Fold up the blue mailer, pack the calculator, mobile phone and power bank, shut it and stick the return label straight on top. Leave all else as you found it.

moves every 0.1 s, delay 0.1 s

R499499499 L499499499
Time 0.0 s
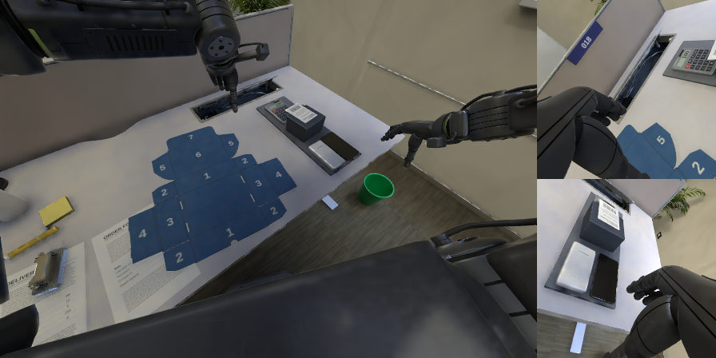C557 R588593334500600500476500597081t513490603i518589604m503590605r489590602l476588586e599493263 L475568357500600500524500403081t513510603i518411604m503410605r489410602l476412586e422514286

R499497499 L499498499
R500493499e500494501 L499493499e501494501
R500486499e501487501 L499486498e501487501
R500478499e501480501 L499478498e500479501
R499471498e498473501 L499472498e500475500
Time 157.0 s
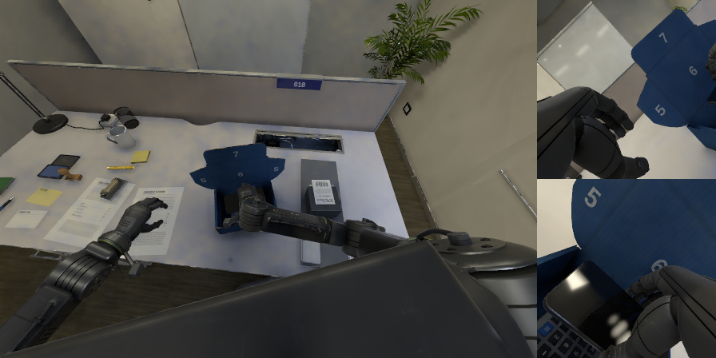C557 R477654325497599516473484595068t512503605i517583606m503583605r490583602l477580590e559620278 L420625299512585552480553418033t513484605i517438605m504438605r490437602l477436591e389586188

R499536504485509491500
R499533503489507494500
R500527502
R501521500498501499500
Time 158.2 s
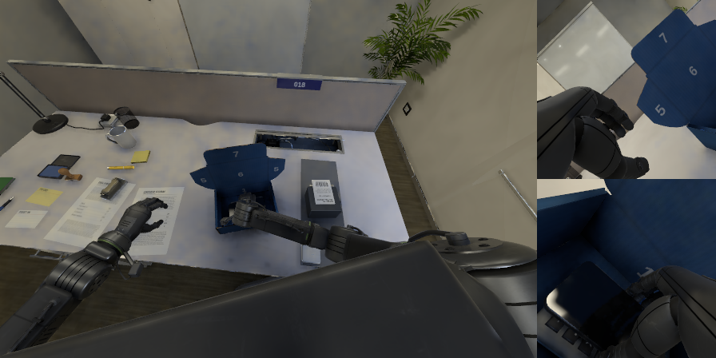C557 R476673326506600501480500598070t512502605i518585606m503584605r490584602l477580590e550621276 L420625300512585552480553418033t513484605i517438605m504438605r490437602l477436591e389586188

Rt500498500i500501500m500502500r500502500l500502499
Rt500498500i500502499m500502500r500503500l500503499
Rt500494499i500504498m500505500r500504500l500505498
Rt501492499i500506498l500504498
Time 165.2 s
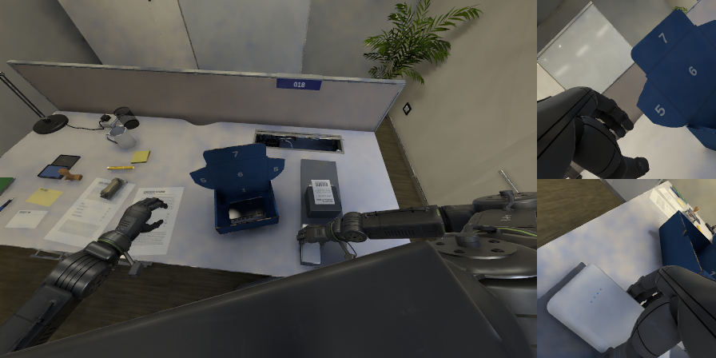C557 R539675292501600500400501510063t513502605i517577606m503577605r489577602l476577591e613579278 L420625300512585552480553418033t513484605i517438605m504438605r490437602l477436591e389586188

R500489499
R500476499
R500463499500501500500
R500452499501508501500
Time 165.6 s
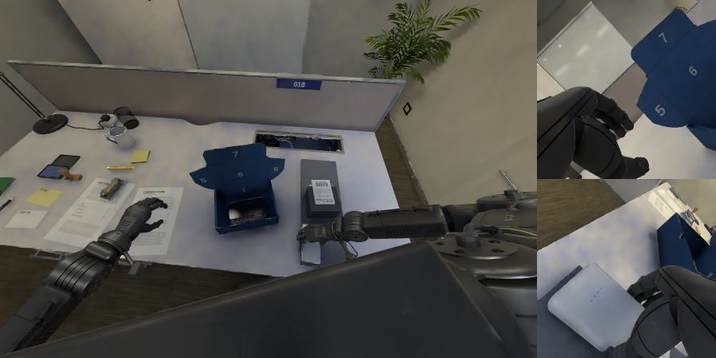C557 R539671291500600500400500510062t513502605i517577606m503577605r489577602l476576591e615576277 L420625299512585551480553418033t513484605i517438605m504438605r490437602l477436591e388586188

R499446499502515502500
R494445502503520503500
R486448507503522504500
R474463515503524504500
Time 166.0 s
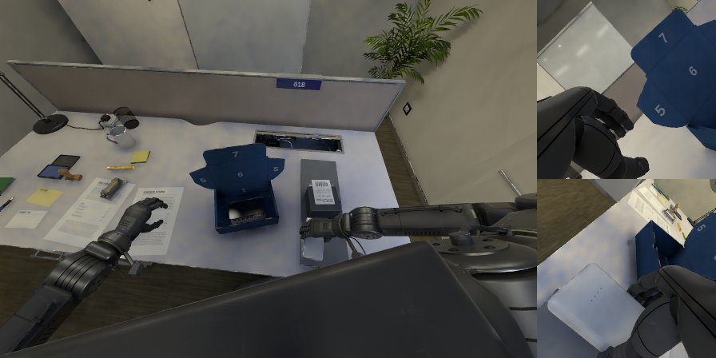C557 R538654292499600502403498526062t513502605i517577606m503577605r489577602l476576591e620567272 L420625300512585552480553418033t513484605i517438605m504438605r490437602l477436591e388586188

R462479523503524505500
R455492528503524505500e479548512
R451498530503524504500t499531496i500485500r501494500e471558514
R450500530503524504500e464561514
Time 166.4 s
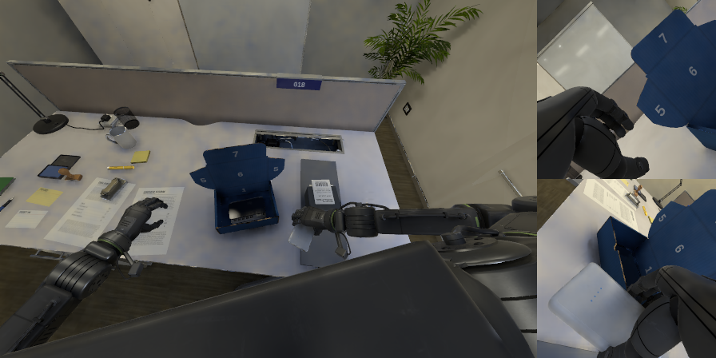C557 R526647299495600506414493550062t513502605i517577606m503577605r489577602l476576591e615579275 L420625300512585552480553418033t513484605i517438605m504438605r490437602l477436591e388586188

R449501530504525504500e457563512
R449501529504524504500
R449502529503524504500
R449501529503524504500
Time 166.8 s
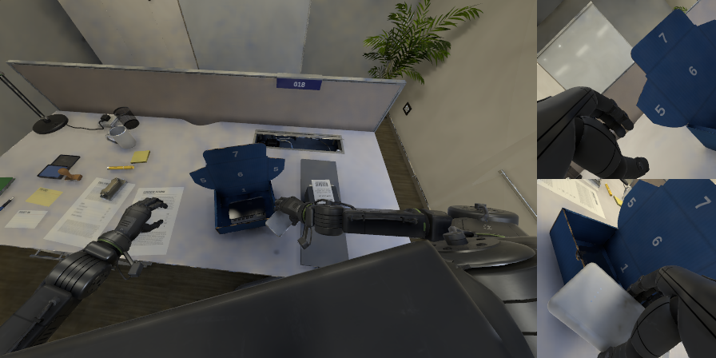C557 R510647310494599511431487571062t513502605i518577606m504577605r490577602l476576591e601598278 L420625299512585551480553418033t513484605i517438605m504438605r490437602l477436591e389586188

R449502529503524504500
R448502528503524503500
R447503526503523503500
R446506520503520503500e427528503
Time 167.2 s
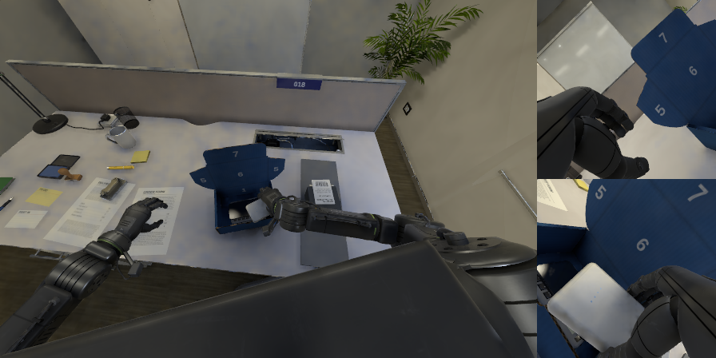C557 R493648320493598516454483587062t513502605i518577606m504577605r490577602l476576591e579613279 L420625299512585551480553418033t513484605i517438605m504438605r490437602l477436591e389586188

R447508512503516502500e432523497
R461507505502510501500e450515494
hold
hold
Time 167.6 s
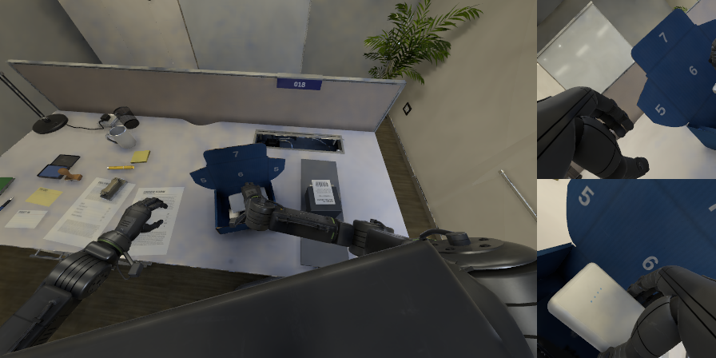C557 R478651324494598520471480593062t513502605i518577606m504577605r490577602l476576591e562619278 L420625299512585552480553418033t513484605i517438605m504438605r490437602l477436591e389586188

hold
hold
hold
R499509501495503497500e489504495
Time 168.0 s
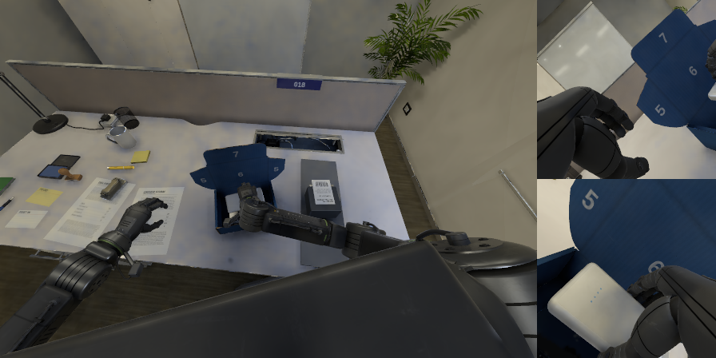C557 R477651324494598520471479593062t513502605i518577606m504577605r490577602l476576591e561620278 L420625299512585552480553418033t513484605i517438605m504438605r490437602l477436591e389586188

R499519503490506494500e478507491
R498526504486508492500e469508487
R499529504485509492500e463510478
R499527502489506494500e470508479
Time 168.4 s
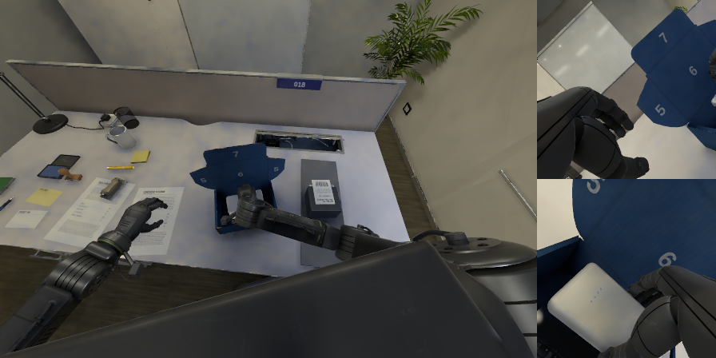C557 R477657326502600509476491597062t513502605i518577606m504577605r490577602l476576591e552622274 L420625299512585551480553418033t513484605i517438605m504438605r490437602l477436591e389586188

R501526500
R502521499
R502516499499501500500
R501512499
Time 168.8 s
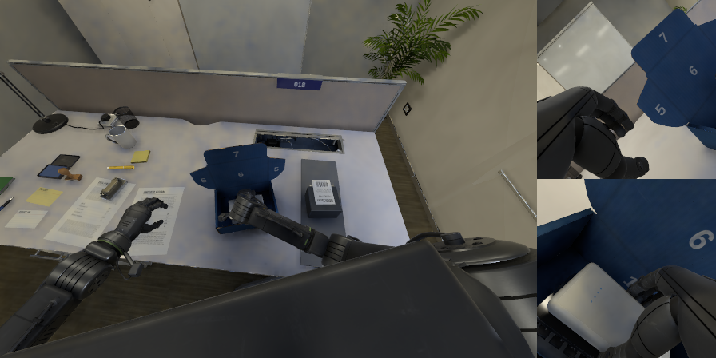C557 R477666326506600501480500598062t513502605i518577606m504577605r490577602l476576591e548624270 L420625299512585552480553418033t513484605i517438605m504438605r490437602l477436591e389586188

R500509500
R501508499
R501506499t500523498i499489500m500493500r500495500
R501504499t500508500i500496500m500498500r500498500
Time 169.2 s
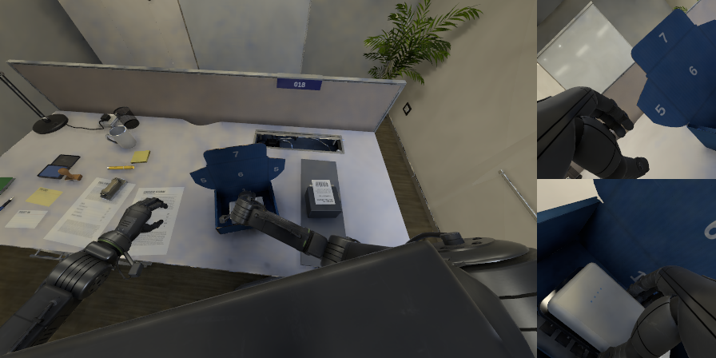C557 R476670326506600501481500598062t513502605i518577606m504577605r490577602l476576591e548624269 L420625299512585552480553418033t513484605i517438605m504438605r490437602l477436591e389586188

Rt500499500i500501500m500501500r500501500
Rt500499500r500502500l500501499
Rt500499500i500502500m500502500r500503500l500502499
Rt500499500i500502500m500503500r500503500l500503499
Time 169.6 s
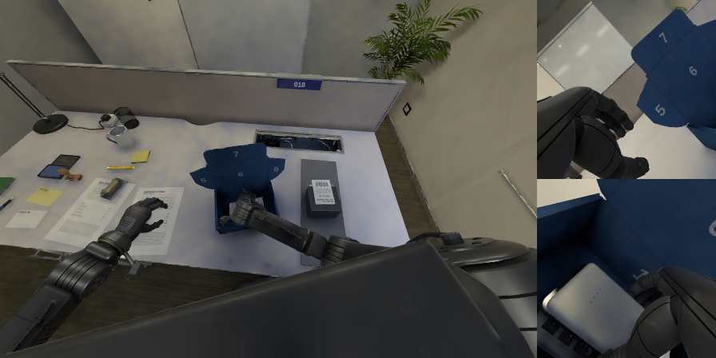C557 R476670326506600501481500598067t513499604i518579606m503578605r490579602l477576591e547624269 L420625300512585552480553418033t513484605i517438605m504438605r490437602l477436591e389586188

Rt500494500i500504500m500508500r500507500l499508497
Rt500493499i500505499m500509500l500507497
Rt500495500i500507499m500506500l500507497
Ri500505499m500501500
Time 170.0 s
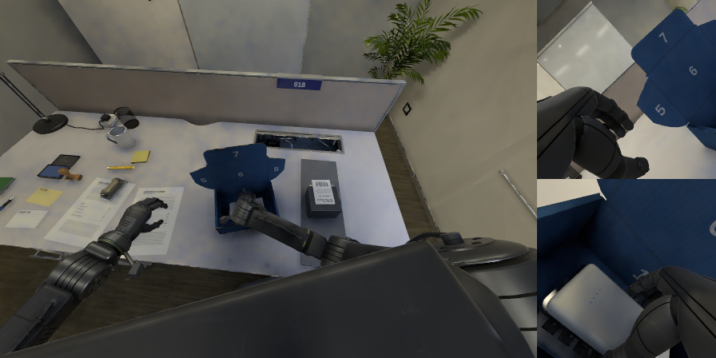C557 R476670326506600501481500598079t513494604i518583606m503586605r490585602l476582589e547624269 L420625300512585552480553418033t513484605i517438605m504438605r490437602l477436591e389586188

Ri500502500
Ri500498500
hold
Ri500499500
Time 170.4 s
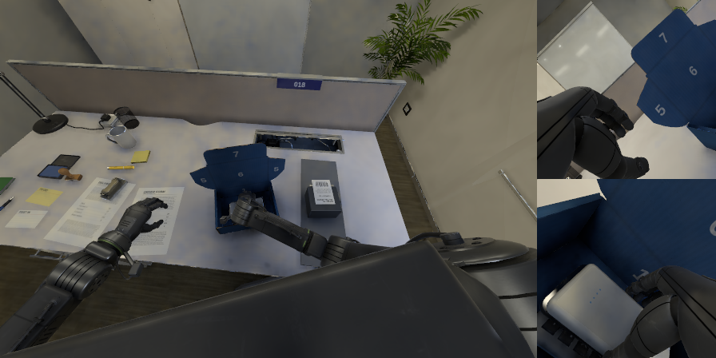C557 R476670326506600501481500598080t513493604i518585605m503586605r490586602l477585587e547624269 L420625299512585552480553418033t513484605i517438605m504438605r490437602l477436591e389586188

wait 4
R502499500
hold
hold
hold
R502483498507497503500
